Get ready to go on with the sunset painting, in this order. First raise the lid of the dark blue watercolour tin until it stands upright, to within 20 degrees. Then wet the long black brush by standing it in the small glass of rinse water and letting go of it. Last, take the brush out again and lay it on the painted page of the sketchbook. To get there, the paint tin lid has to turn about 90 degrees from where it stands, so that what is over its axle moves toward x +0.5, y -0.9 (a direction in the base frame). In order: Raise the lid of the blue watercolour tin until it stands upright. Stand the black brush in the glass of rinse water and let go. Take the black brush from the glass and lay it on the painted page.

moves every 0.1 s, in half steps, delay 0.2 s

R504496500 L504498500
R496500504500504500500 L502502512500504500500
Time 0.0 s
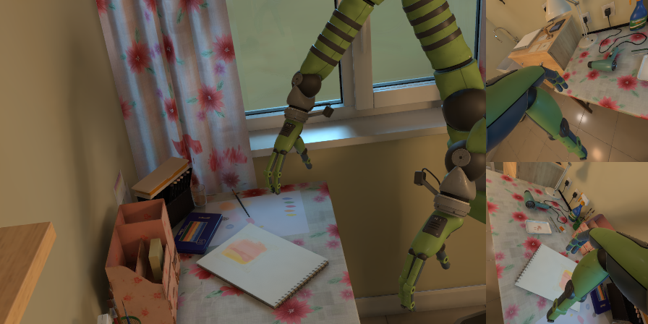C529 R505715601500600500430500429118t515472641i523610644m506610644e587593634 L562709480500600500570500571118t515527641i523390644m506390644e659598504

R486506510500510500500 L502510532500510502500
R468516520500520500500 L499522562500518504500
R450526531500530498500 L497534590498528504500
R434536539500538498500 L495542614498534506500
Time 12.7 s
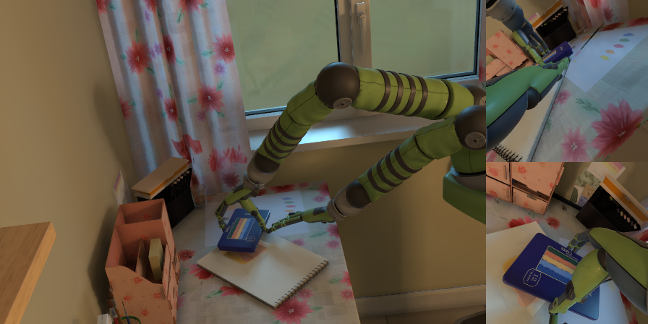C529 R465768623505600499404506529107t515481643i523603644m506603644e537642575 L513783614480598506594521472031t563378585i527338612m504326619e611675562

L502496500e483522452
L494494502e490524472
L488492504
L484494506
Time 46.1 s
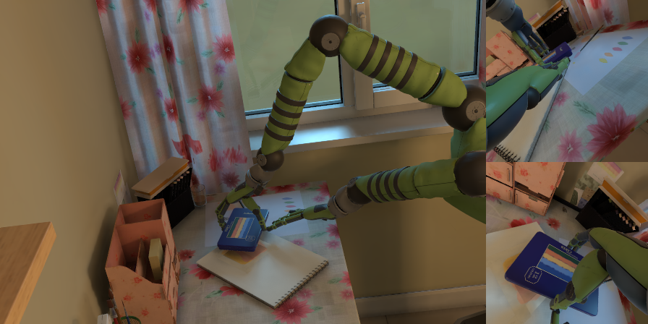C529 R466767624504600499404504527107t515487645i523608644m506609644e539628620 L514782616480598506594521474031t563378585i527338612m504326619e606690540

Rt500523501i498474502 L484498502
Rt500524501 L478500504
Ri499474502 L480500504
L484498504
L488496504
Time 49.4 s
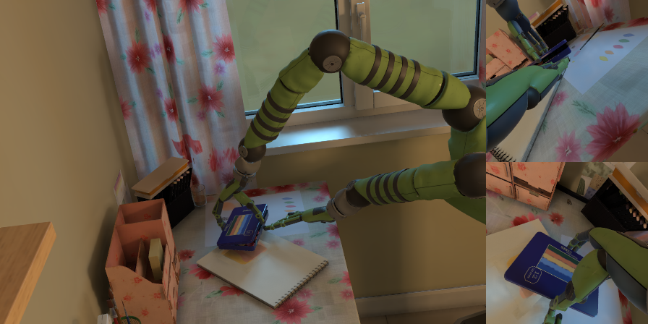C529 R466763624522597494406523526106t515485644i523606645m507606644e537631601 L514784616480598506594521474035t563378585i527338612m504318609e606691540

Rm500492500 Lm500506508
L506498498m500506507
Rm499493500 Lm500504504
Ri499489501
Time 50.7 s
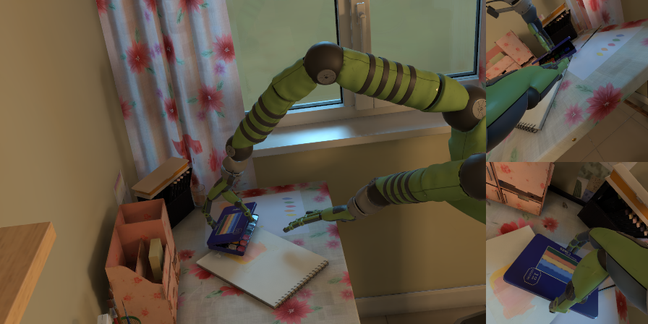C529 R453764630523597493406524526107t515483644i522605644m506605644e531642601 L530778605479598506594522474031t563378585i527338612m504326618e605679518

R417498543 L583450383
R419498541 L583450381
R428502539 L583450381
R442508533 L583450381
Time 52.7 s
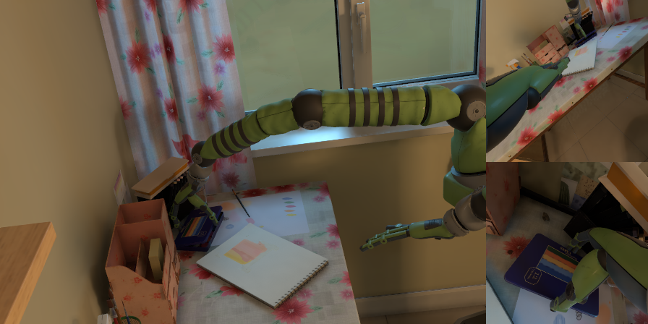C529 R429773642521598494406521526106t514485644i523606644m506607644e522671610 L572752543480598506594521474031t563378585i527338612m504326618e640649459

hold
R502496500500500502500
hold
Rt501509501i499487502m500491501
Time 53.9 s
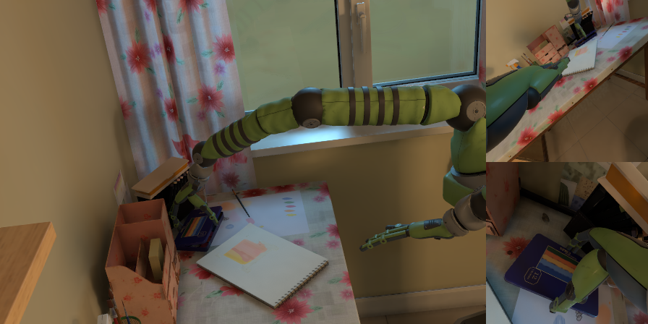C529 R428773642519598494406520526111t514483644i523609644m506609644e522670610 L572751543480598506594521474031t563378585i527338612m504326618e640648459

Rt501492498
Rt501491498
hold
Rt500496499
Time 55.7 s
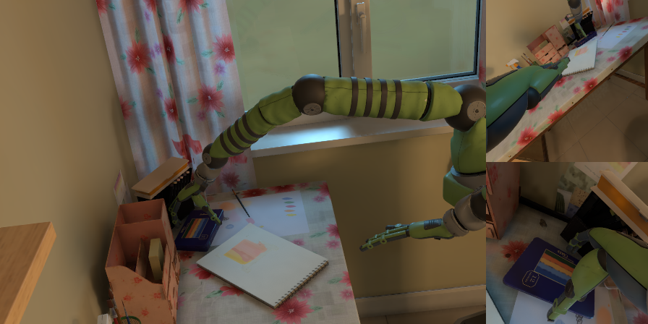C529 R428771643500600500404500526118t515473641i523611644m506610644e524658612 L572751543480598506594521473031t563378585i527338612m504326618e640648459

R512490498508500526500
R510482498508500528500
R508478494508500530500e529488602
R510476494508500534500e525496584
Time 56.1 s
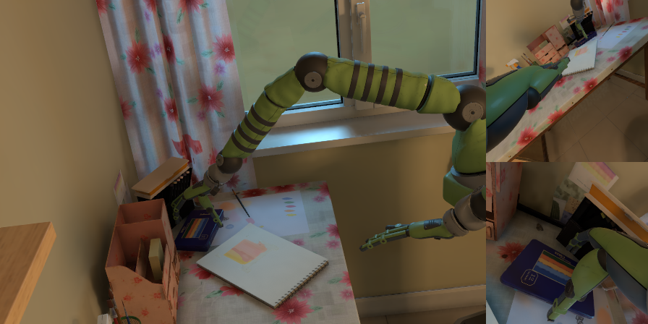C529 R429770643486599505405485526118t515473641i523611644m506610644e529651630 L572751543480598506594521474031t563378585i527338612m504326618e640649459

R514476492509500540500e523500568
R520480492511500546500e519510560
R522482492511498550500
R524484490513498550500
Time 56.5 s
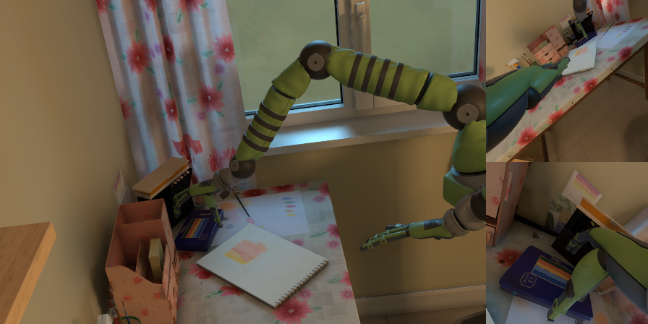C529 R430767643465593511410463525118t515473641i523611644m506610644e533650642 L572752543480598506594521474031t563378585i527338612m504326618e640649459

R526486490513498550500
R528490490513500548500
R530492492513500550500
R530496494513500548500
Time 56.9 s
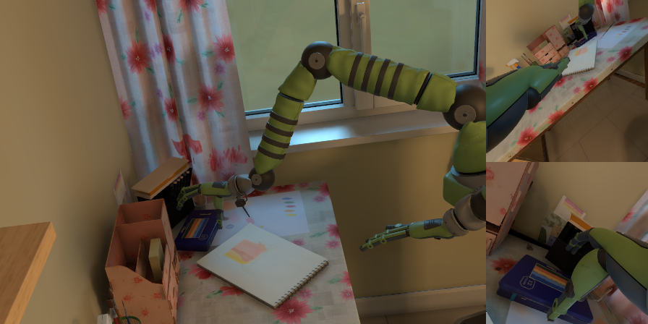C529 R432764641444581516422442521118t515473641i523611644m506610644e533655647 L572751543480598506594521474031t563378585i527338612m504326618e640649459

R530500494513500548500
R528500494513500544500
R526500494510500538500
R518500496508500530500e490558502
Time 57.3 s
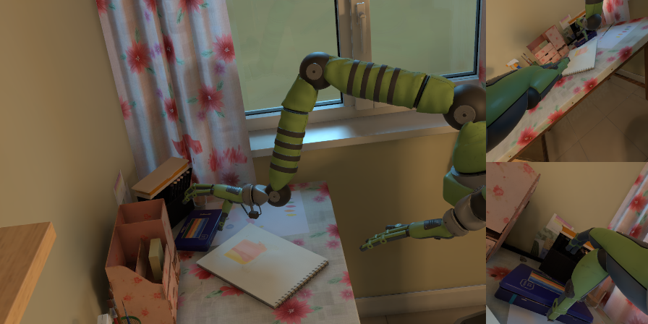C529 R435762640423560521442420516118t515473641i523611644m506610644e531664648 L572751543480598506594521474031t563378585i527338612m504326618e640649459

R508502498506500522500
R498498502
R490494504
R488486506
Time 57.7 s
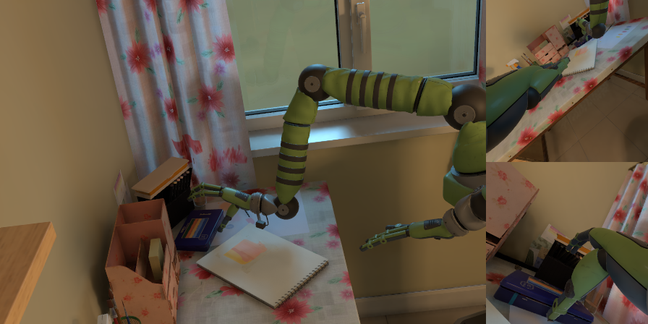C529 R436762640417550523452414514118t515473641i523611644m506610644e530671648 L572751543480598506594521474031t563378585i527338612m504326618e640649459

R490478504
R490466504
R490458504
R486450504500500502500
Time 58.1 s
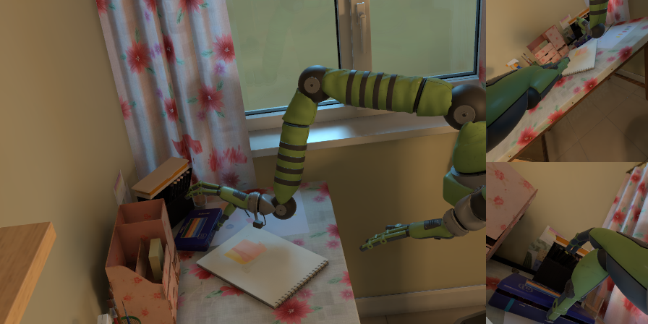C529 R434760641417550523452414513118t515472641i523611644m506610644e530670648 L572752543480598506594521474031t563378585i527338612m504326618e640649459

R484446506
R476442506502500504500t501500500
R468438508502500506500
R460438511504500510500
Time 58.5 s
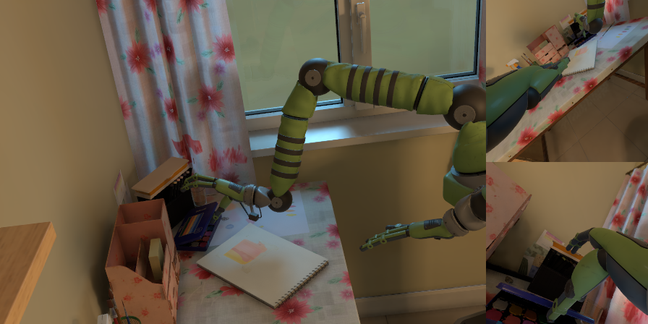C529 R431752642416549523452413513118t515472641i523611644m506610644e531664648 L572751543480598506594521474031t563378585i527338612m504326618e640649459

R454436515504500514500
R448442517504500518500
R444448517504500520500
R446458517504500518500t499500500
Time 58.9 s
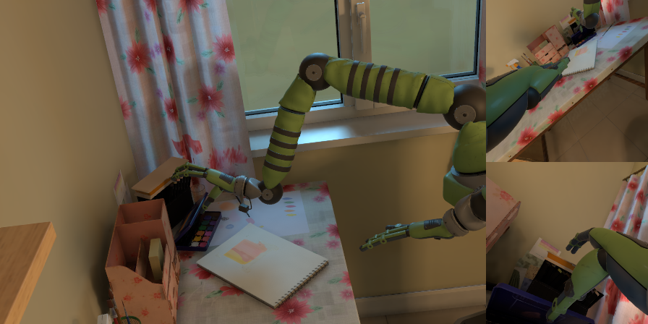C529 R422741644413542524459409511118t516472641i523611644m506610644e531661647 L572751543480598506594521474031t563378585i527338612m504326618e640649459

R450468515504500516500
R458476515504500514500
R464484510504500512500
R476488506504500510500
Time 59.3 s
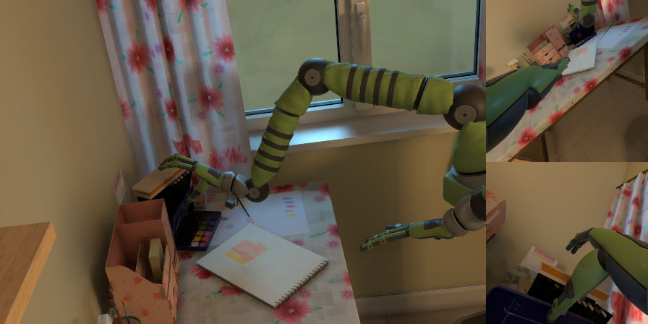C529 R414736647409534525467406509118t515472641i523611644m506610644e529665645 L572751543480598506594521474031t563378585i527338612m504326618e640649459

hold
hold
hold
R502496502
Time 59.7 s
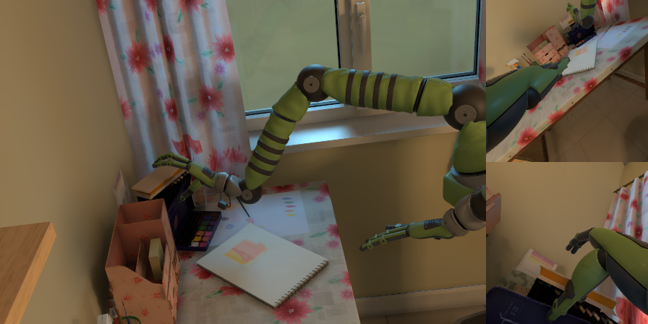C529 R411735647408531525470405508118t515472641i523611644m506610644e529669645 L572751543480598506594521474031t563378585i527338612m504326618e640649459

hold
R508496500t500505502i500496500m500497500
R526494494t500510502i500490500m500491500
R550490489500500498500t500512502i500489500m500488500e512470516
R580488489500496492500t500509503i500489500m500488500
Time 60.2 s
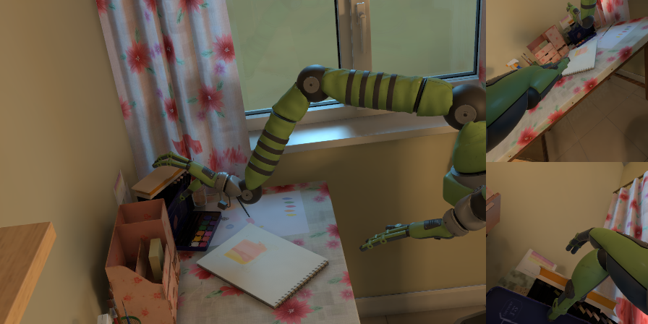C529 R413735647408531525470405508109t515480643i523603644m506603644e529668645 L572752543480598506594521474031t563378585i527338612m504326618e640649459

R598488497500494482500t500511501i500489500m500488500
R596492513500488470500t500509500i500489500m500488500
R582498527500486462500i500489500m500488500
R567504539501484456500t500502499i500488500m500488500
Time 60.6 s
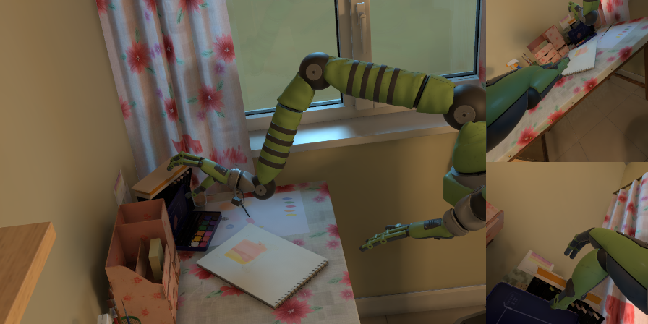C529 R425734646410538523463407507083t515492645i523590644m506589644e533657649 L572751543480598506594521474031t563378585i527338612m504326618e640649459

R559506545501482454500t500500497i500488500m500488500
R557506545501482452500t500506499i500488500m500488500
R557506545499482452500t500509501i500488500m500488500
R555506543499482452500t500510502i500487500m500488500
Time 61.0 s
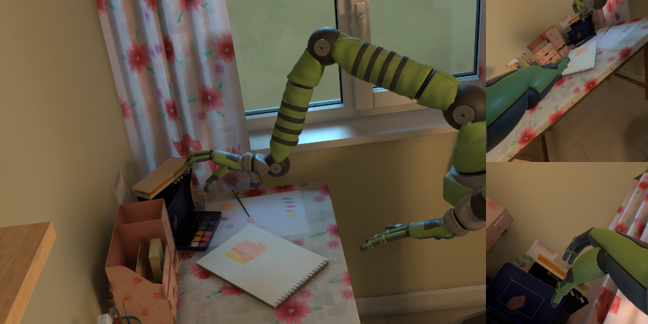C529 R436737653422561514439421501064t515494644i523573644m506571644e541642653 L572752543480598506594521474031t563378585i527338612m504326618e640649459

R553508545501482452500t500511502i500487500m500487500
R551512545501482452500t500512502i500494500m500494500
R545514543501484452500t500511501i500495500m500496500
R539520544501484452500t500511501
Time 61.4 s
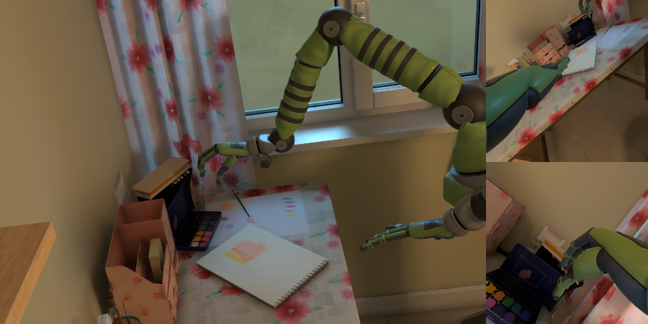C529 R444739658437577508422437494038t515506646i523560644m506559644e548632654 L572751543480598506594521474031t563378585i527338612m504326618e640649459

R533526542501482452500t500511500
R529532542501482452500t500511500
R527534542499484454500t500500499i500498499m500499499e521518548
R522528536499486460500t500499500i500500499
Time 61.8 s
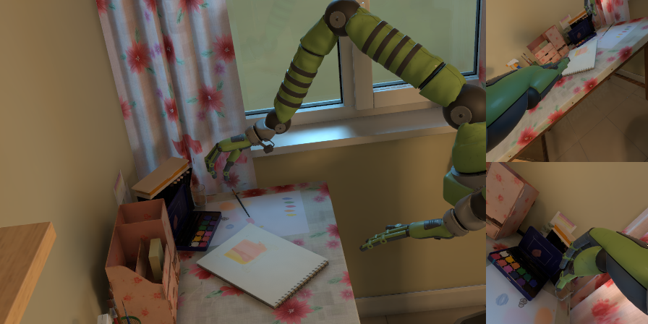C529 R451745665459591504410460486022t515521647i523557644m506557644e553629657 L572751543480598506594521474031t563378585i527338612m504326618e640649459

R518522532502490468500t500501500
R514516526502490474500t500507500i500497499m500499499
R512516524502492476500t500512500i499494498m500497499
R514522526502490474500t500501500i500501501m500501501
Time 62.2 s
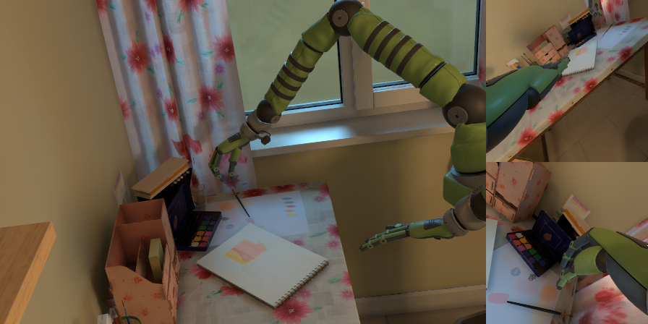C529 R454749670477597502405478479019t515523647i523556643m506556643e555632664 L572751543480598506594521474031t563378585i527338612m504326618e640649459

R516526528502488470500t500498500
R520536530502488466500
R522548530502488462500
R520562526502490468500
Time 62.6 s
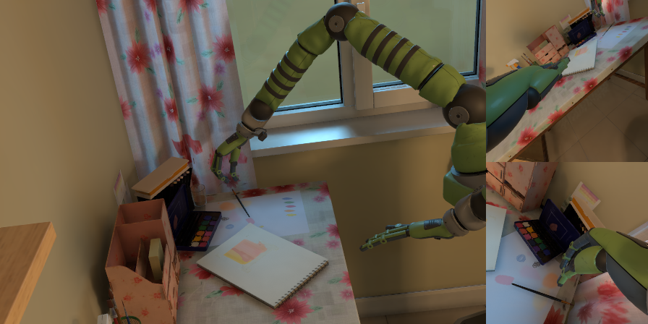C529 R458755675495600502404495472017t515525647i523557644m506557644e550635660 L572752543480598506594521474031t563378585i527338612m504326618e640649459

R514570518502492476500
R510568510
R506556504
R504536502
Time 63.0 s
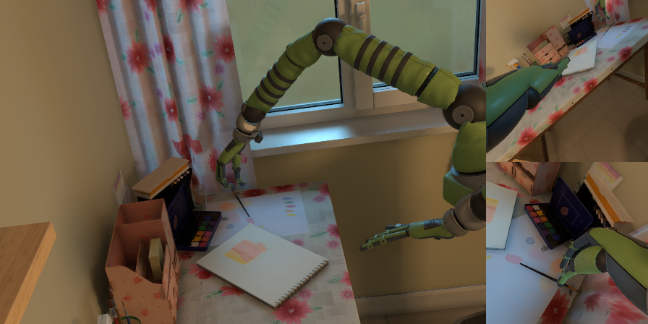C529 R460766678508600502406508468017t515525647i523557644m506557644e542643655 L572751543480598506594521474031t563378585i527338612m504326618e640649459

R502518500500500500500
hold
hold
hold
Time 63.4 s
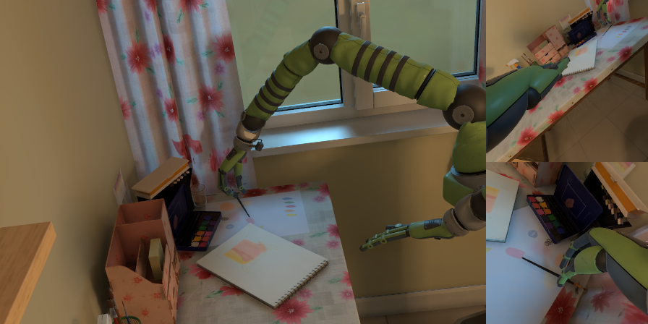C529 R460770678508600502406509468017t515525647i523557644m506557644e540647656 L572751543480598506594521474031t563378585i527338612m504326618e640649459

R502510500e498514506
R500524500e494524508
R500532500502500498500e492530508
R500530500e490528504
R500524498
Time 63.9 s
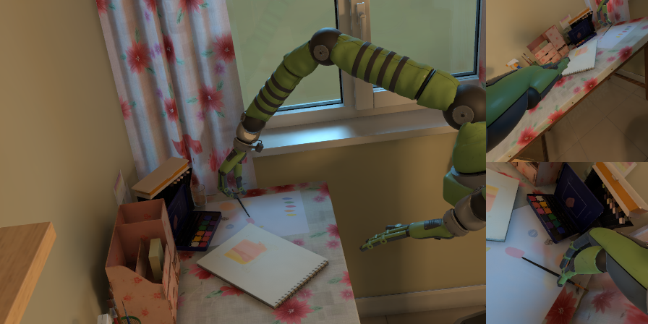C529 R460772678508600502406509468017t515525647i523557644m506557644e540649657 L572752543480598506594521474031t563378585i527338612m504326618e640649459

R502518498
R502512498
hold
R502500500
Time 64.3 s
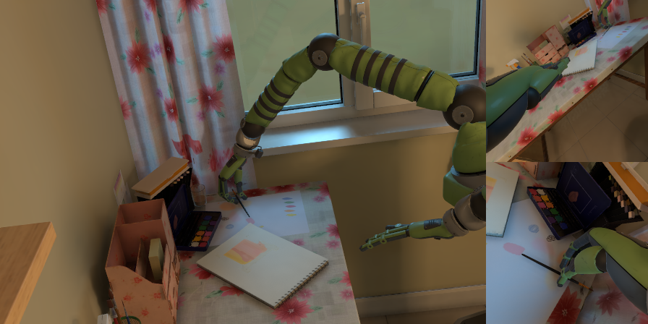C529 R460777678509600503406510468017t515525647i523557644m506557644e539652657 L572751543480598506594521474031t563378585i527338612m504326618e640649459

hold
hold
Rt500505500i500495500m500495500
hold
Ri500494500m500494500
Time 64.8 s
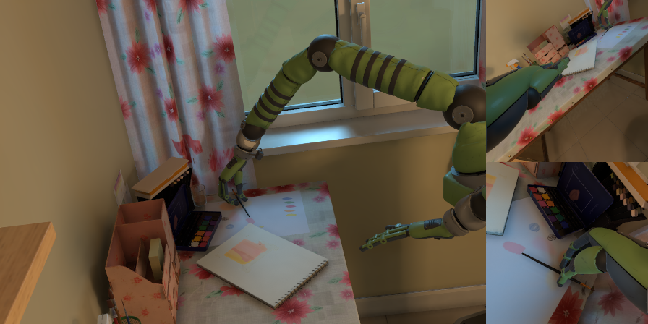C529 R460777678509600503406510468015t515526647i523556644m506556644e539653657 L572752543480598506594521474031t563378585i527338612m504326618e640649459

Rt500503500i500494500m500495500
Rt500503500i500494500m500495500
Rt500503499i500495499m500494499
Rt500499499i500499499m500499499
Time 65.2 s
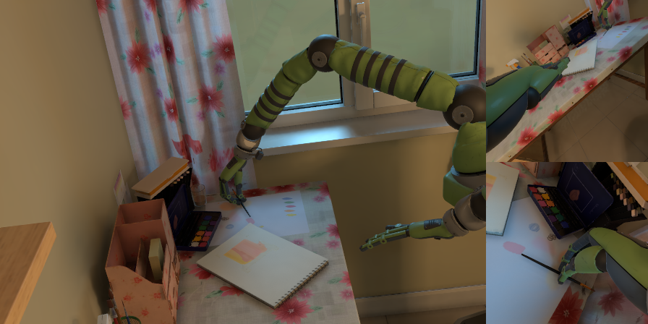C529 R460777678509600503406510468002t515531647i523547644m506548644e539653657 L572751543480598506594521474031t563378585i527338612m504326618e640649459

Rt500501500i499499499
hold
Rt500502500i500498500m500498500
hold
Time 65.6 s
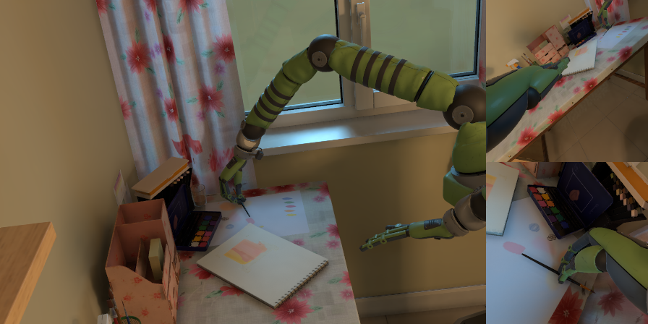C529 R460777678509600503406510468001t515531646i523546643m506547643e539653657 L572751543480598506594521474031t563378585i527338612m504326618e640649459

hold
hold
R516498498500494500500
R530498496500488500500
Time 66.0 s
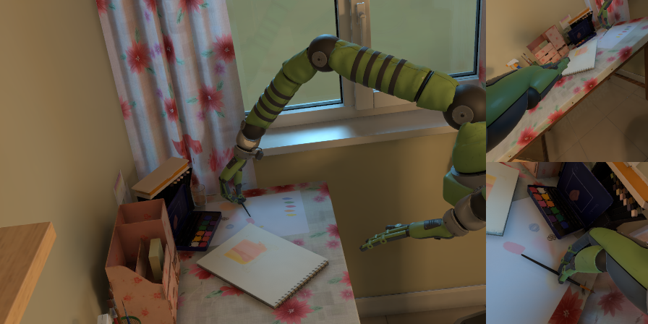C529 R460777678509600503406510468000t515531646i523545644m506546644e539653657 L572751543480598506594521474031t563378585i527338612m504326618e640649459

R544498491500480500500
R552500489500476500500
R556500489498474500500
R554500489498476500500
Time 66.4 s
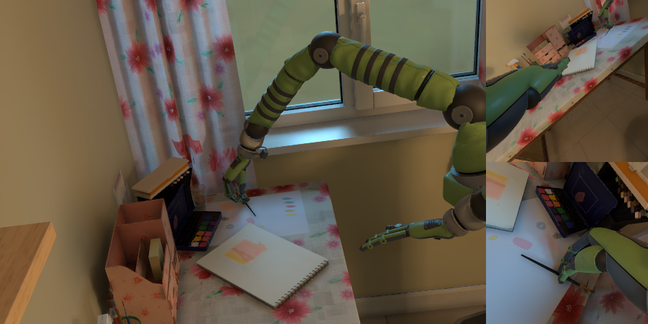C529 R466777677509600505410510459000t515531646i523545644m506546644e541650659 L572751543480598506594521474031t563378585i527338612m504326618e640649459

R548500491498480500500
R536500492500484500500
R524500496
hold
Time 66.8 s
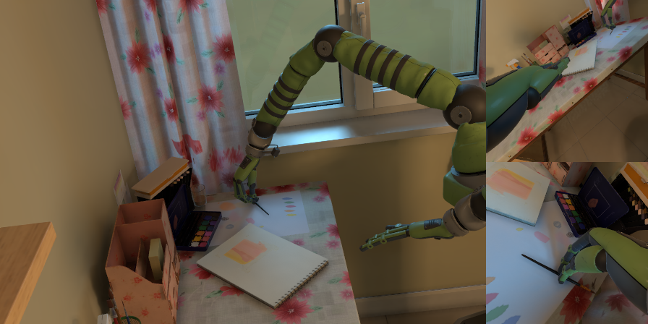C529 R473777675508600505415509449000t515531646i523545644m506546644e544647662 L572751543480598506594521474031t563378585i527338612m504326618e640649459

hold
R504498498
hold
hold
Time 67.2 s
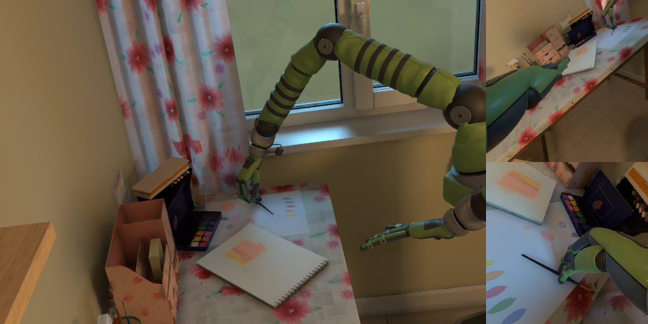C529 R474777675508600505415510448000t515531646i523545644m506546644e544647662 L572752543480598506594521474031t563378585i527338612m504326618e640649459

hold
hold
R516500498500492500500
R534500494500486500500
R554500489500476500500e522486520
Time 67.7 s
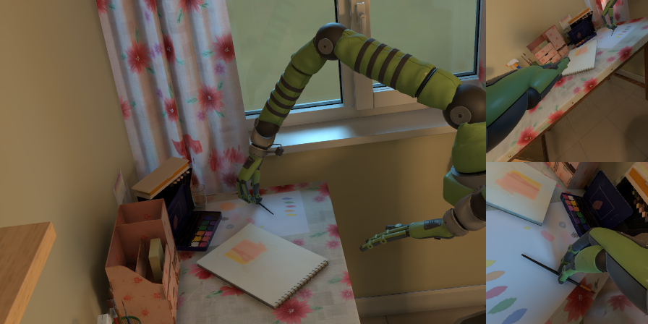C529 R474777675508600505415510448000t515531646i523545644m506546644e544647662 L572751543480598506594521474031t563378585i527338612m504326618e640649459

R570500487500470500500
R578500485500464500500
R582498485498462500500
R582498483498462500500
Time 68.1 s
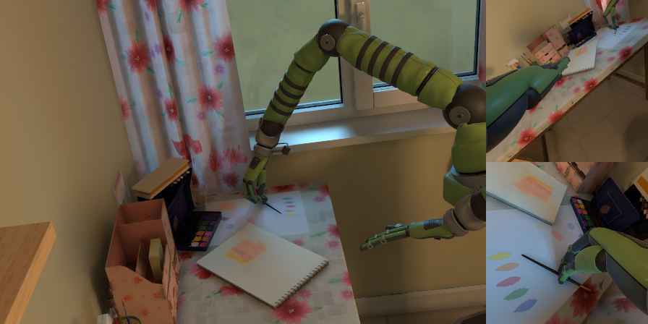C529 R481777673507600506423510437000t515531646i523545644m506546644e548644665 L572752543480598506594521474031t563378585i527338612m504326618e640649459

R584500485500462500500
R584500483500462500500
R584500483500462500500
R584498483500462498500e520484512
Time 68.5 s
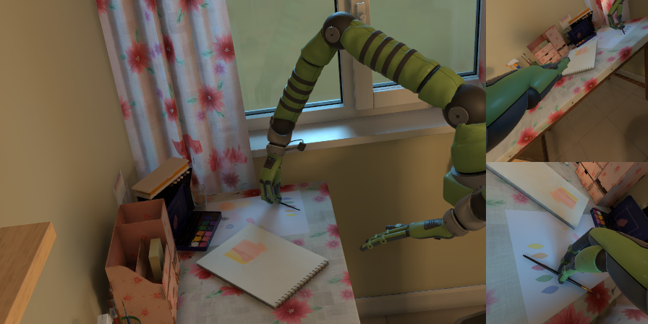C529 R494777671505600508437509423000t515531646i523545644m506546644e552640667 L572751543480598506594521474031t563378585i527338612m504326618e640649459

R582498483500462498500e520484510
R582500485500462498500
R582500483498462500500
R582498483498462500500
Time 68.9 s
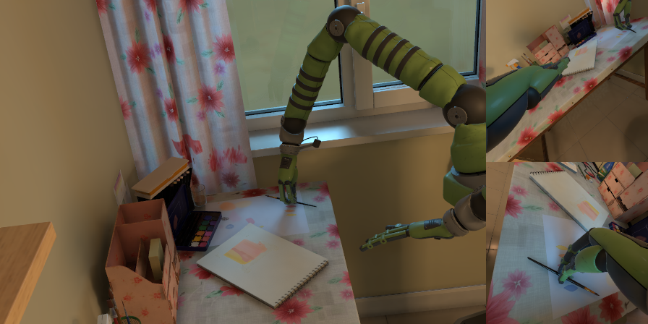C529 R507777668504600509455510411000t515531646i523545644m506546644e556637668 L572751543480598506594521474031t563378585i527338612m504326618e640649459

R582498483500462500500
R578500485500464498500
R572500485500468498500
R558498489500474498500
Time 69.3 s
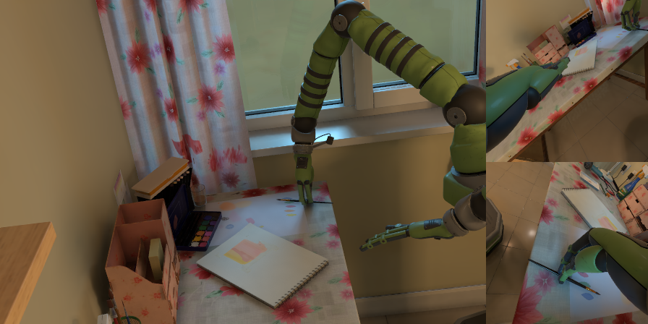C529 R519777666502600509475510404000t515531646i523545643m506546644e558634669 L572751543480598506594521474031t563378585i527338612m504326618e640649459

R544498491500480500500
R526498496
hold
hold
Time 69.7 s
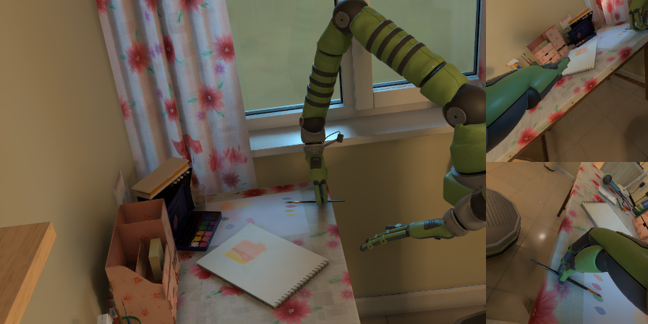C529 R528777664501600510489510401000t515531646i523545643m506546644e559632668 L572751543480598506594521474031t563378585i527338612m504326618e640649459

R504500500
hold
hold
R510498498500498500500
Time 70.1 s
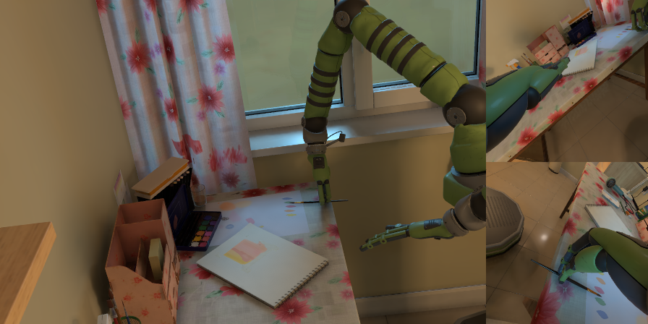C529 R529777664501600510490510401000t515531646i523545643m506546644e559632668 L572751543480598506594521474031t563378585i527338612m504326618e640649459

R516498498
R522498498500496500500
R522500498500496500500
R518500498
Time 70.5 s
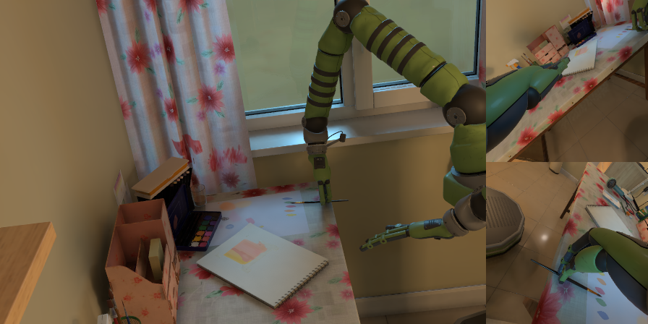C529 R530777664501600510491510401000t515531646i523545643m506546644e560631668 L572752543480598506594521474031t563378585i527338612m504326618e640649459

hold
hold
hold
hold
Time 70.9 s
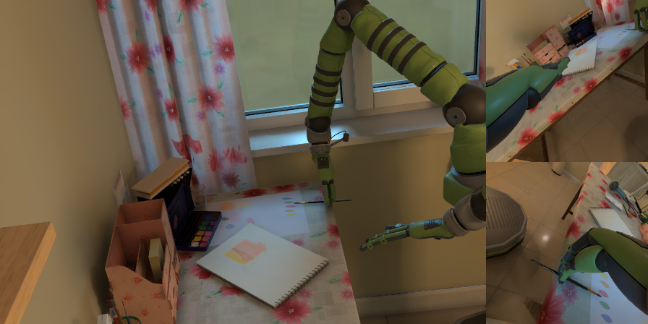C529 R532777664500600510493510401000t515531646i523545643m506546644e560631668 L572751543480598506594521474031t563378585i527338612m504326618e640649459

R502498500t500501500
Rt500501500m500499500
Rt500499500i500501500m500501500
Rt500498500i500502500m500502500
Rt500497500i500503500m500503500
